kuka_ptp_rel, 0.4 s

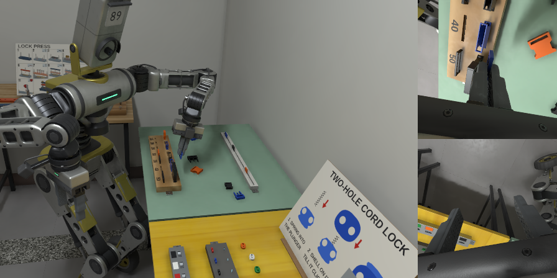R joints 138 77 -125 104 -78 100 -56, 381 -410 222, 0 0 -100, -98 17 0, 70. L joints 84 55 -86 125 -81 84 23, 323 149 112, -15 -19 -97, 71 66 -24, 3. Torso joints 331. Base. Camera 995 -867 790, -43 78 -45, 86 51 7

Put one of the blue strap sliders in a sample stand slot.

R: PTP_REL {A1 -0.06, A2 -0.02, A3 -0.03, A4 0.00, A5 -0.02, A6 -0.08, A7 0.01}
L: PTP_REL {A1 -5.52, A2 -0.67, A3 -1.94, A4 8.81, A5 -5.86, A6 -5.51, A7 8.64}
L: GRIP(0.0)
